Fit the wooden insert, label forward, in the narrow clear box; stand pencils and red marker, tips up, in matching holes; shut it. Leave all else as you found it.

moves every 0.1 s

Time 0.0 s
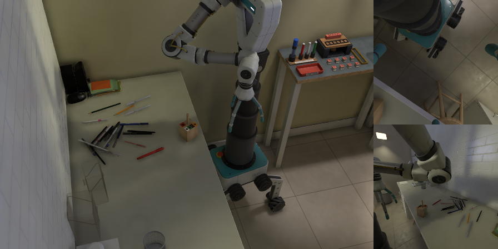C547 R565861600500600500539500408175t500404700i583548700m417548700e488796649

R501499500
Re495492494
Re489479484
R502500499e485467475
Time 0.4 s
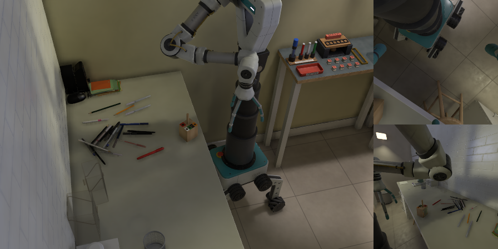C547 R565861601500600500539500408175t500404700i583548700m417548700e487794647

Re484459471
R501500499e486457470
Re488455470
Re491456471
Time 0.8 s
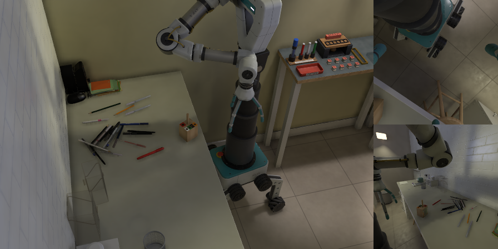C547 R565862600500600499539500408175t500404700i583548700m417548700e482780637

R501499500
hold
hold
hold
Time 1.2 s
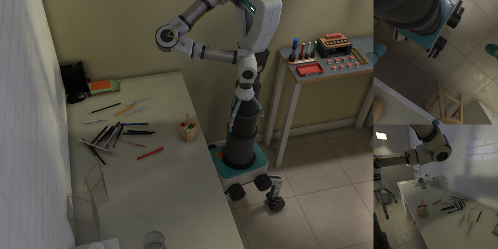C547 R565861600500600500539500408175t500404700i583548700m417548700e481772632

hold
hold
B501502501
B503509505
B506519510
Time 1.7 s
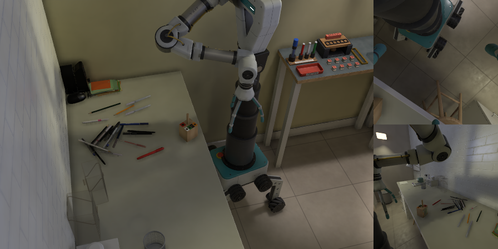C547 R565861599500600499540499408175t500404700i583548700m417548700e481772630

B509530515
B512540520
B514549525
B516555529
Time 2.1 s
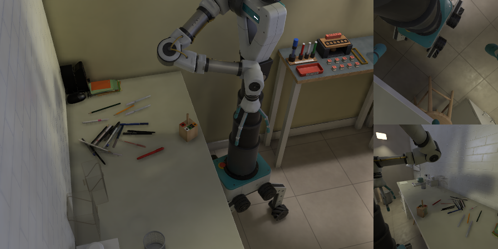C547 R570861578500600500546500411175t500404700i583548700m417548700e485773606

B517559531
B518561532
B518561533
B518560533
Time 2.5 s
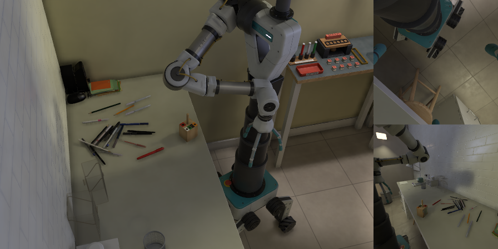C547 R581862549500600500554500416175t500404700i583548700m417548700e492773570

B517558532
B516555529
B514549525
B512540521
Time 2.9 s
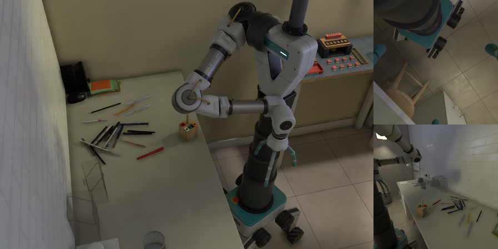C547 R592862526500600500561500421175t500404700i583548700m417548700e501772538

B509531517
B507521512
B504510506
hold
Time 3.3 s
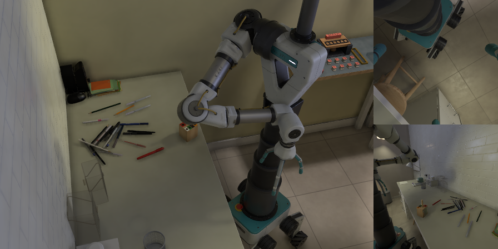C547 R596862518500600500564500423175t500404700i583548700m417548700e505772525

hold
hold
hold
hold
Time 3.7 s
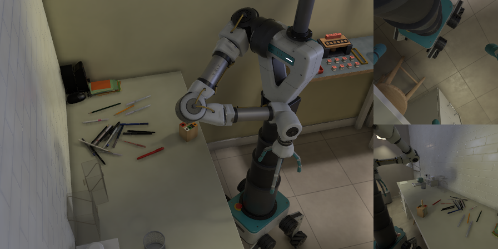C547 R595861520500600500564500423175t500404700i583548700m417548700e505772526

R495498498500504500500t500503500i497499500m503499500 B500500500
R485495497500509500500t500509500i492496500m508496500
R468491495500518500500t500512500i490494500m510494500
R454486493500525500500t500511500i491494500m509494500
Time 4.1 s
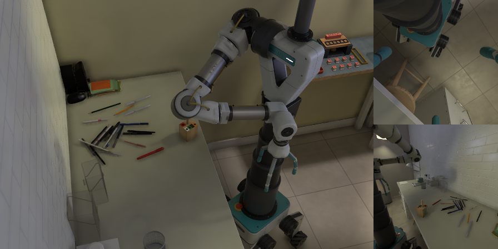C547 R588860518500600500553500415157t500415700i574543700m427543700e500772529

R444483492500530500500t500511500i491494500m509494500
R440481491500533500500t500511500i491495500m509495500
R437480491500535501500t500511500i490495500m509495500e454480548
R437479491500535501500t500511500i490495500m510495500
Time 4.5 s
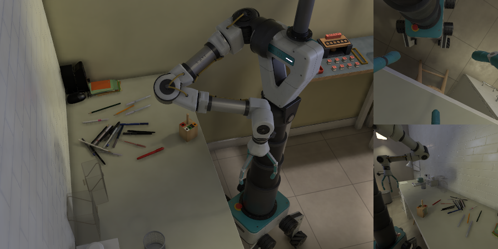C547 R566853516501600500516500401130t500430700i562536700m438536700e483767545

R437478491500535501500t500511500i490494500m510495500
R438477491500534500500t500509500i491495500m509495500
R438477491500534501500t500509500i489493500m511493500
R438476492500534501500t500501500i500499500m500499500e475475548
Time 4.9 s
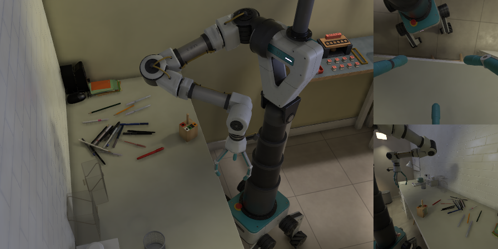C547 R544846513501600500474500403101t500442700i549528700m451528700e471759563

R438476492500535501500t500505500i494496500m506496500
R437475492500535500500t500498500i502502500m498501500
R436476493500535500500t500499500
R437476494500534500500
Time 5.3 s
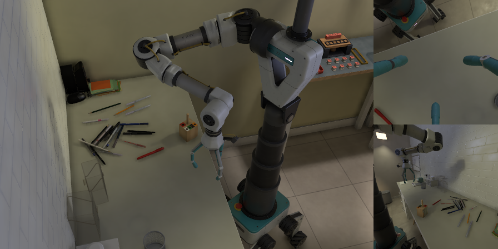C547 R522838511501600499437500422104t500441700i550529700m449529700e465751579

R437476495501534501500e491479537
R438477496501534501500e493479534
R437478496500535501500e495481532
R435478496500535501500
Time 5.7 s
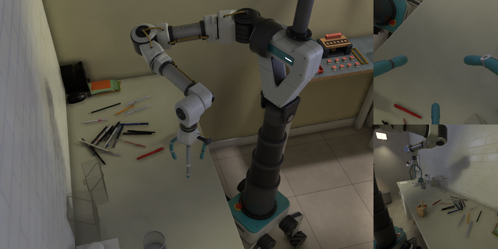C547 R499830509500600500411500455105t500441700i551530700m449529700e462744591

R435479497500535501500
R436480498500534501500
R436482498500535500500
R435484499500535500500
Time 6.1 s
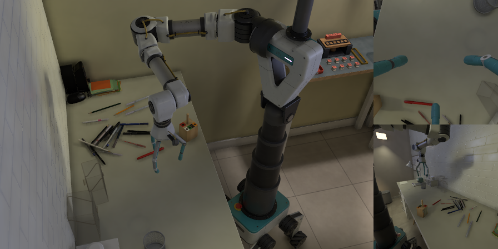C547 R476824509500600500400500495105t500441700i551530700m449529700e462741598

R434486500500535501500e500492510
R435488500500534501500e500493506
R437491500500534501500e500495502
R437493501500534501500e499496496
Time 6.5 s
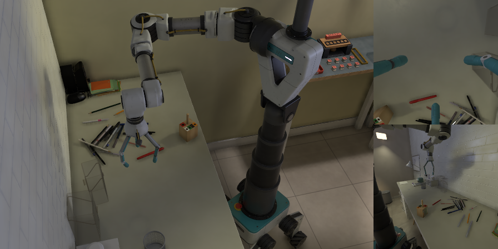C547 R453820509500600500407500536105t500441700i551530700m449529700e462738600

R435495501500535501500
R434496502500535501500
R434498502500535501500
R436501503500534501500
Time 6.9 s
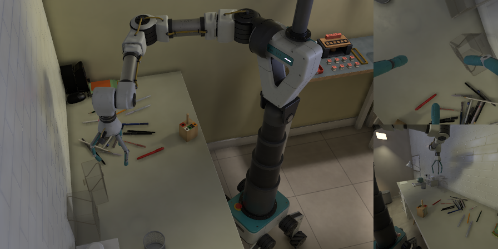C547 R430819510501600500430500571105t500441700i551530700m449529700e462738597

R437503503500533501500
R441503503500531501500
R453502502500525501500e502502472
R468501501500518501500e502499477
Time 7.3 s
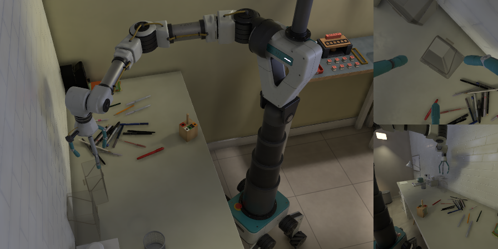C547 R411821511501600500456500590105t500441700i551530700m449529700e462739588

R483500501500510502500e501500486
hold
hold
hold
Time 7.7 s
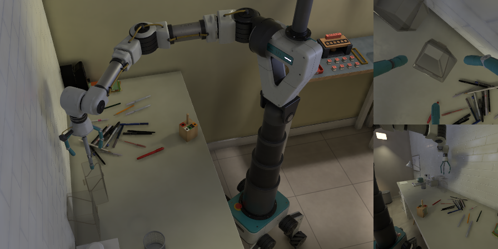C547 R407821511500600500464500593105t500441700i551530700m449529700e462739585

hold
R502499500500500500500
hold
R502504500
R502511499
R502523498
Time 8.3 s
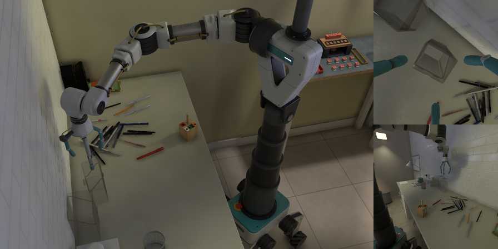C547 R407823511500600500464500593105t500441700i551530700m449529700e462740585

R502533498
R502540498
R502541499
R502538499
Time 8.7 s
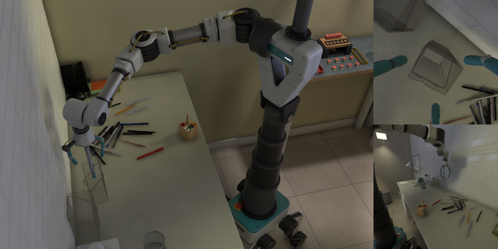C547 R407836511500600500464500593105t500441700i551530700m449529700e464746582

R502534499e505516489
R502528500
R501523500
R502516500
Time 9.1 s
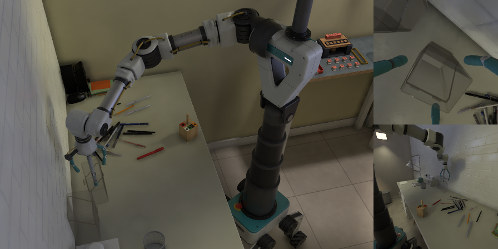C547 R407847511500600500464500593105t500441700i551530700m449529700e465751579

R502510500
hold
hold
hold
hold
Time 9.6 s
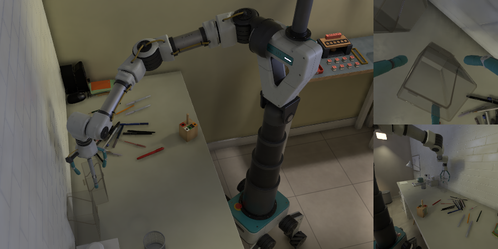C547 R407850510500600500464500593105t500441700i551530700m449529700e465753578

hold
R502498501
R503497501
hold
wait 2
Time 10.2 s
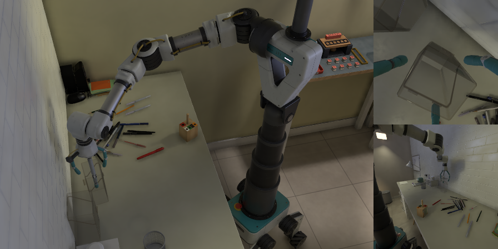C547 R407850511500600500464500593105t500441700i551530700m449529700e465752579

Ri500499500m501500500
Rt500506500i495497500m505497500
Rt500511500i490494500m510494500
Rt500511500i490494500m510494500
Rt500512500i490494500m510494500
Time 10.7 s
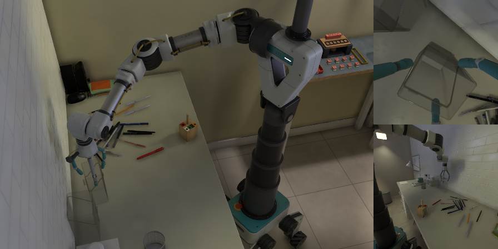C547 R407850511500600500464500593082t500452700i541524700m459523700e465752579

Rt500504499i495497499m505497499
Rt500507498i490494498m510495498
Rt500509499i487493498m513493498
Rt500509499i488494498
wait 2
R502497500
R502496500
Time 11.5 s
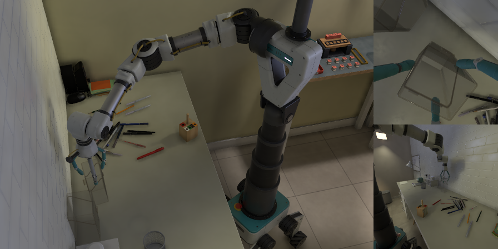C547 R407850511500600500464500593077t500456699i539522699m461522699e465752579

R502492500
R502489500
R502485500
R502482500
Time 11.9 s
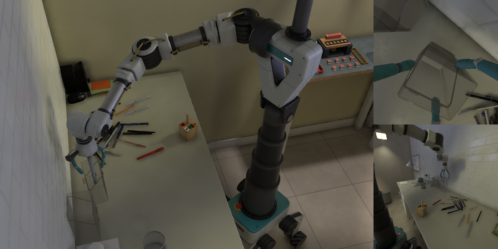C547 R407847511500600500464500593077t500456699i539522699m461522699e465751580

R502483500
R502486500
hold
R502494500
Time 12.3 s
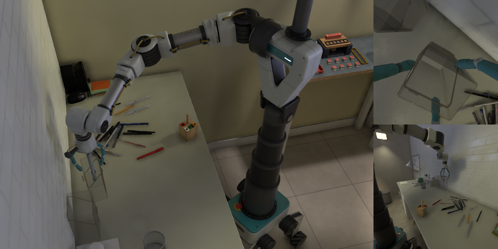C547 R407843511500600500464500593077t500456699i539522699m461522699e464749581

hold
hold
hold
R503498502500496500500
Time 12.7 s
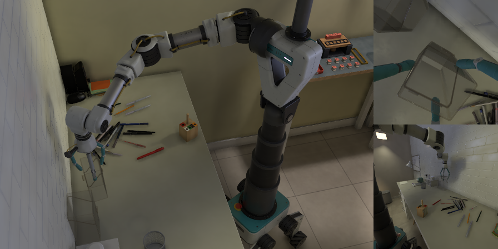C547 R407843510500600500464500593077t500456699i539522699m461522699e464749581

R504499503500491500500
R506499504500483500500
R508499505500477500500e500498509
R509499506500472500500e499498509
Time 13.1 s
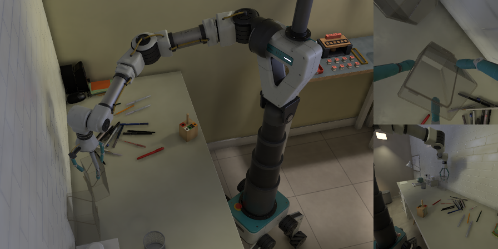C547 R409843512500600500445500584077t500456699i539522699m461522699e464749583

R510498507500469500500i488495498m513494498e499499511
R510498507500468500500e499498511
R511498507500467500500
R511498506500467500500
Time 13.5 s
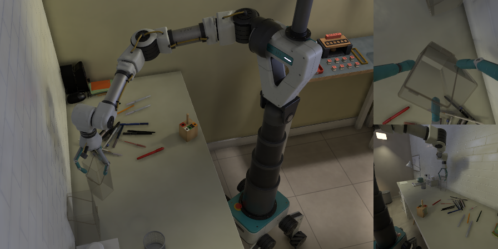C547 R411843514500600500418500557077t500456699i539523699m461523699e463748588

R510498506500468500500
R510498505500468500500
R509498505500468500500
R509498505500468500500
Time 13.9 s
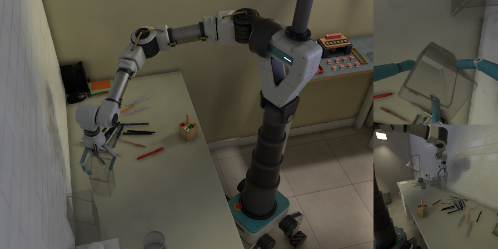C547 R414843516500600500402500521077t500456699i539523699m461523699e463748592

R508498505500468500500e499498505
R508498505500467500500e499498505
R507498504500467500500e500496506
R508498504500468500500
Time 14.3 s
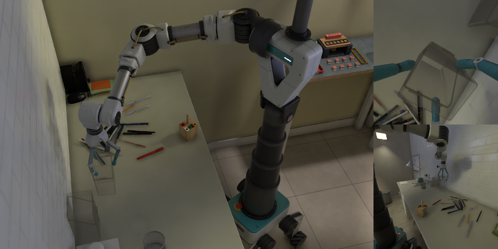C547 R416843518500600500402500482077t500456699i539523699m461523699e463747595

R508498504500468500500
R507498504500468500500
R507498504500468500500
R506498504500468500500
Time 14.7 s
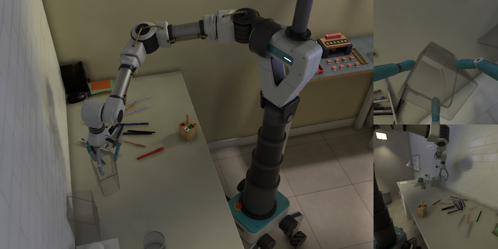C547 R418843519500600499416500446077t500456699i539523699m461523699e463747597

R506498503500468500500
R506498502500468500500e500499502
R505498502500468500500e500498502
R505498502500468500500e500498502
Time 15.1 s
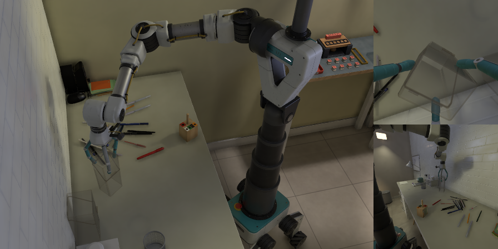C547 R420843520500600499442500418077t500456699i539523699m461523699e463746598

R505498502500468500500e500498502
R504498502500468500500e500498501
R504498502500468501500t500507499i487495498m513494498
R504498502500468501500
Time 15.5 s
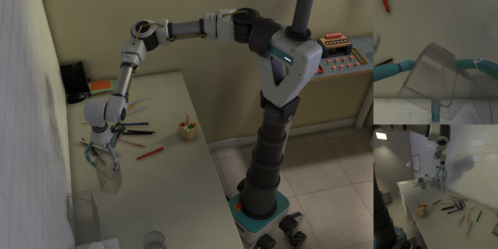C547 R421843520500600499477499403077t500456699i539523699m461523699e463745599

R504498501500467500500
R503498501500467500500
R502498500500468500500
R502500500500470501500
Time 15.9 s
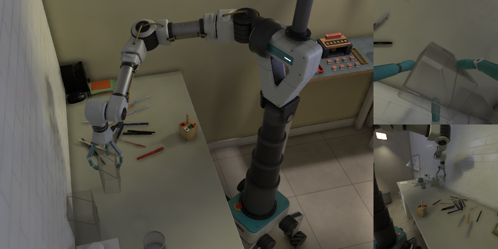C547 R421843521500600499511499401077t500456699i539523699m461523699e463745600

R502502500500473501500e500499499
R503508500500480500500
R502512500500487500500
R502514500
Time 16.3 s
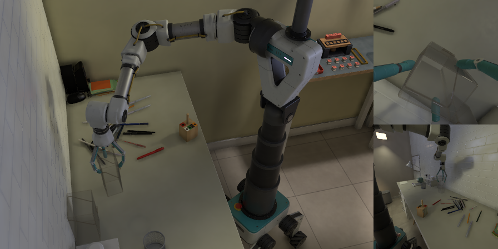C547 R421847521500600499538499408077t500456699i539523699m461523699e463746599

R502512501
R501508501
R501504500
R501501500
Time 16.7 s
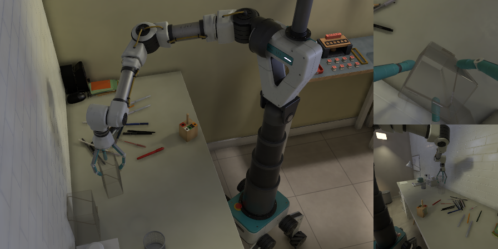C547 R421850521500600499539499408077t500456699i539523699m461523699e463748599

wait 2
R502500500t500503500i493497499m507497499
Rt500499500i500500501m500500501
Ri501500500m499500500
Rt500498500i501501500m499501500
Rt500498500i501501500m499501500
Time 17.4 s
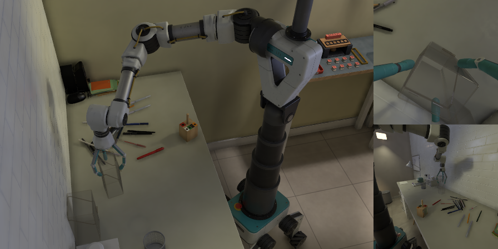C547 R421850521500600499539499408081t500454699i541524699m459523699e463748599

Rt500497500i502502500m498502500
Rt500492500i507504500m493504500
Rt500492501
hold
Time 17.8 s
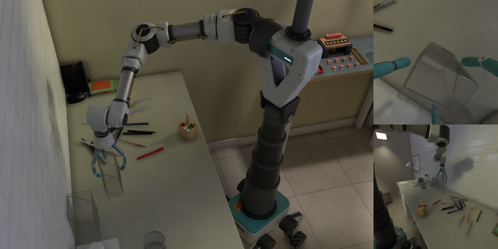C547 R421850521500600499539499408096t500446699i547528699m453527699e463748599

hold
R502496500
R502491500
R501483500
R501473500
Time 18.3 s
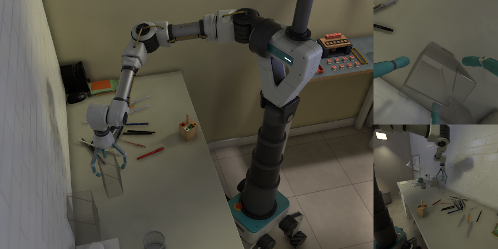C547 R421848521500600499539499408097t500445700i548528699m452528699e463747599

R501465500
R502461500
R502464500
R502473500e499487502
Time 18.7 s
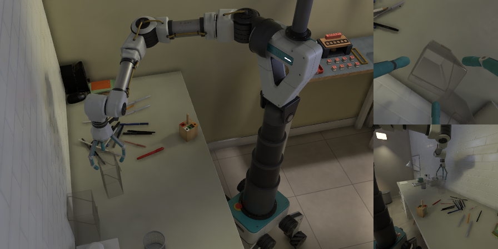C547 R421836521500600499539499408098t500445700i548528699m452528699e462742602

R502482500
hold
hold
hold
